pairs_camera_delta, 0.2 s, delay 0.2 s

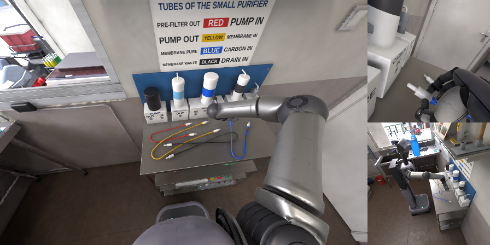R 267 -28 706, 19 20 96, 98 1 -19, 2, tips 15 28 90, 15 47 92, 6 38 52, -9 36 46. Base. Head -8 52. Camera 606, 0 -61 -79

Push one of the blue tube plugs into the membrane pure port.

position x=-40 y=+12 z=+23 rotation rx=-1.0 ry=-6.3 rz=-13.3 grip=-2 thumb thumb_x=+2 thumb_y=+8 thumb_z=-3 index index_x=+2 index_y=-9 index_z=-5 middle middle_x=+0 middle_y=+0 middle_z=+0 ring ring_x=+0 ring_y=+0 ring_z=+0 | base forward=+0 left=+0 turn_left=+0.0 | head pan=+0.1 tilt=+0.0
